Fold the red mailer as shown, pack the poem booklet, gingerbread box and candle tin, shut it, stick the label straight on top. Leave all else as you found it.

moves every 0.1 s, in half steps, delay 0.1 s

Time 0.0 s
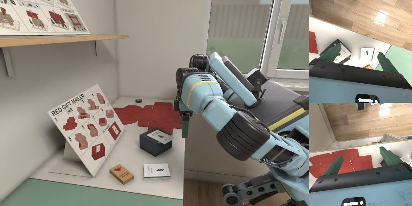C520 R558592503499600500493500400110e580565572 L531596431500600500493500400110e556564361

hold
R500496500 L500496500
R500488500e492500498 L500488500e492506502
R502478501e489498496 L503478499e488506505
R501470498e491488495 L502470501e490498506
R503464499e494478494 L500464500e493488508
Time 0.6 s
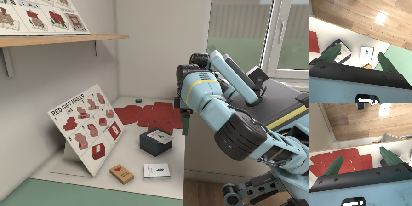C520 R558588503499600500493500400110e579565571 L532593430500600500493500400110e555565361

R503454499e497470494 L500454500e497478510
R500450500e496470491 L502450501499500502500e498476511
R498458499501500503500e497472494 L502456501e499476509
R500460500e499470495 L500460500e500474507
R500462500500500500500e500470496 L498462499e502472504
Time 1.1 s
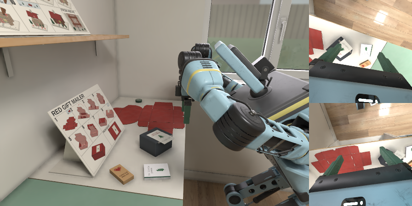C520 R558576503498600500493500400110e578558569 L532581431499600500493500400110e554559364

R500464500e500470496 L500464500e502474504
R500466500e499470497 L500466500e500474504
R500460500e502466497 L500462500e501470505
R499460502e502466497 L500460500e502468504
R500458500e504462498 L500458500e502466504
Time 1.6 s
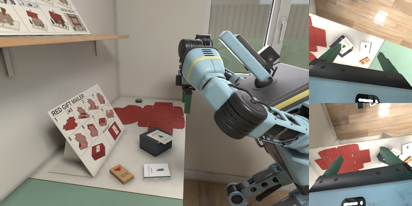C520 R558566503499600500493500400110e578549568 L532570431499600500493500400110e554552365

R500456500e506456497 L500454500e505460503
R500458500e506458497 L500458500e505460503
R500462500e505462499 L500462500e506462501
R500462500e505462499 L500462500e506462501
R500462500e505462499 L500462500e506462501
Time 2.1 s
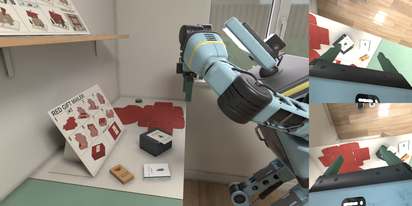C520 R558554503499600500493500400110e580538568 L532559431499600500493500400110e556541366

R500462500e505462499 L500464500e506462501
R500460500e505460499 L500462500e506462501
R500460500e505460499 L500458500e506460501
R500458500e507458500 L500456500e508456502
R500458500e508458498 L500458500e508458502
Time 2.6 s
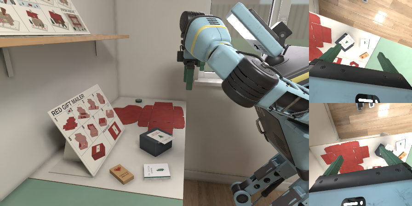C520 R558544503499600500493500400110e581528567 L532548430499600500493500400110e557531367

R500462500e506462497 L500462500e506462501
R500462500e505462499 L500462500e508462502
R500460500e508456498 L500460500e510458503
R500466500e512458500 L500466500e511460502
R497476501e509468501 L497478501e509468501
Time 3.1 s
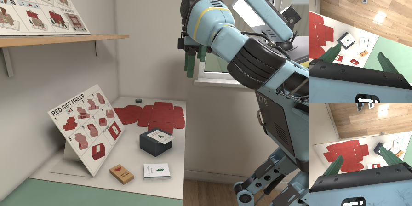C520 R558533503499600500493500400110e583517567 L532537431499600500493500400110e559520368

R497486501e504482500 L497488501e504482500
R497496501e501492498 L497496501501500498500
R497504501501500498500 L498506499
hold
hold
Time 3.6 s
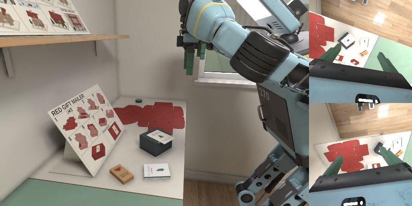C520 R557531503500600500493500400110e584513567 L531536431500600500493500400110e560516368

hold
hold
B506501493
B518502479
B532503463
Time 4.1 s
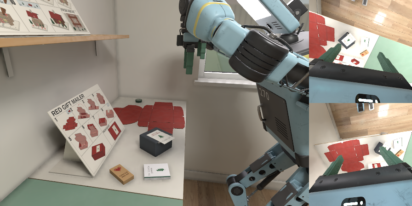C520 R558531504499600501492500400110e584512567 L530535432500600500492500400110e559516368

B545503449
B554503438
B560503432
B561503430
B559503431
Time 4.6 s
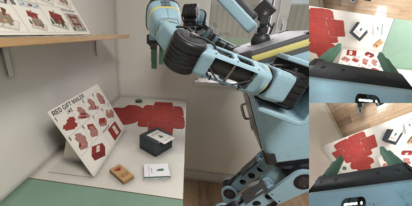C520 R543531525499600501471500404110e583512579 L501536460500600500471500404110e521516389

B554503437
B546503446
B535502459
B522502474
hold
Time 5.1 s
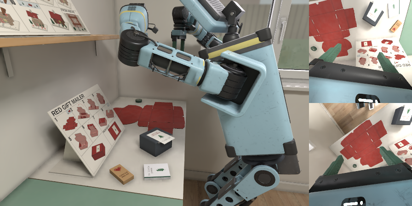C520 R534531547500600500453500412110e585512593 L480536492501600500452500412110e483516421

hold
R502502497500500500473 L506502497500500500473 B500500500
R478532515501496503500e509500505 L502530508501496503500e498498492
R446568533501492503460e515496506 L495564520501492503460e498496487
R438582540501490503468e513498505 L497574521501490503468e501494487
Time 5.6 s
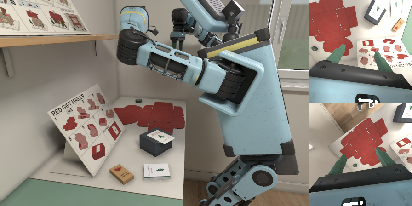C520 R531536550499600501453500412080e586513594 L480540494499600500453500412080e480516424

R443578539501490505460e501514505 L503572518502490504460e500504493
R449578540501490505469e495532509 L506572517501490505469e496516502
R451582545501490505460 L502574520501490505460
R456584553501490505470 L500574523502492504470
R462584557501490505500 L500576521502492504500
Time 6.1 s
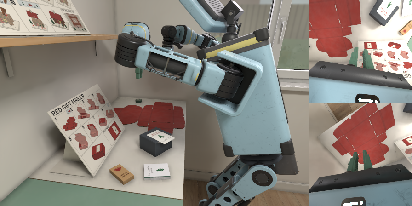C520 R516557562495600502462500408008e586518596 L481560500495600501462499408008e479518423

R470582559501490505500 L502574520501490505500
R476580562501490505500 L502572520501490505500
R479582564501490505500e512536511 L502574520502490504500
R479582564501490505500 L501574519502490504500
R479582564501490505500 L502574520501492505500
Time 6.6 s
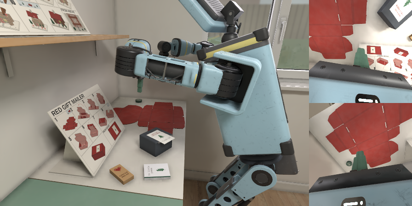C520 R509580578491600502470499404000e587530600 L481581505491600502471499404000e477528427

R479582564502490504500 L502574520501492505500
R478580566502492504500 L502574520502490504500e501528522
R475578567501492505500 L501574519502490504500
R473576570501490505500 L501574519501490505500
R471572571501490505500e478530490 L502574520501490505500
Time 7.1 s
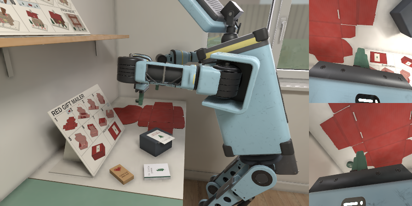C520 R503601596488599502479499402000e587541600 L481601511487599502479499402000e478536433

R468572572501490505500 L502574520502490504500
R468570572503490506500 L501574519502490504500
R469568570502490504500 L502572517500492504500
R468560567502492504500 L502566517500492504500
R478540543502496504500 L500544512
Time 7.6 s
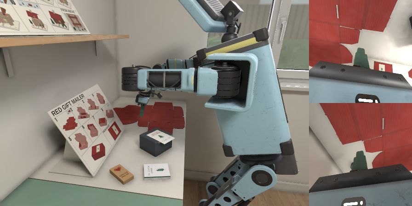C520 R495620615484599501488500401000e579551596 L482620516483599501488499401000e480547440

R491516516 L500516504502498501500
hold
hold
hold
hold
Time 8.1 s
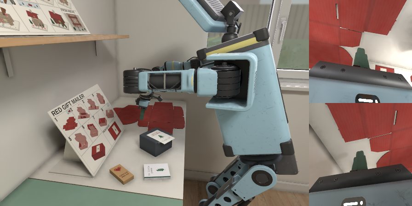C520 R493624619483598502489500401000e574555592 L482624517483598502490500401000e481550442

R498500499 L500500500
hold
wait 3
Le501526494
Le504548489
Le507554488
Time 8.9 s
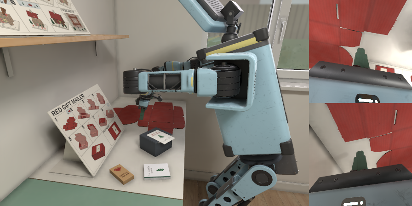C520 R493624619483598502489500401000e574555592 L482624517483598502490500401000e481552442

L500502500e508550491
Le510552494
Le512548495
hold
hold
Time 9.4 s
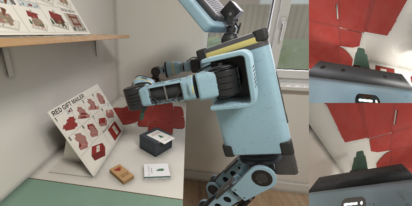C520 R493624619483598502489500401000e574555592 L482624517483598502490500401000e483566439

hold
R493532489500496500500 L505536487500498500500
R484558479500494500500 L510570475499496502500
R484558479 L507568476
R490532490 L503536488500498500500
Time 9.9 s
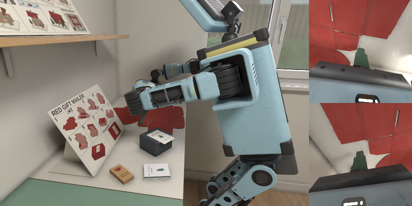C520 R491630617483598502492500400000e571558589 L483632515482598501491500400000e484570437

R498514496 L501516494
hold
R500500500
hold
R499500497 L502504501
R498500487 L501502510
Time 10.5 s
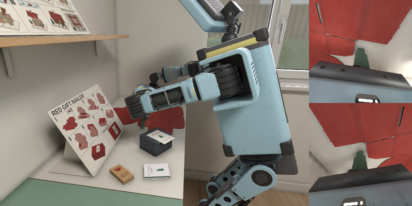C520 R490635615482598502492500400000e569561587 L483636513482598501492500400000e485572436

R501500478 L501502519500502500500
R516500477500510500500e527486525 L491502516500512500500
R533500480498522499500 L477502503500522500500
R540502479497526501500 L467502493502526501500e493500480
R539500476499524502500 L465502489502524501500
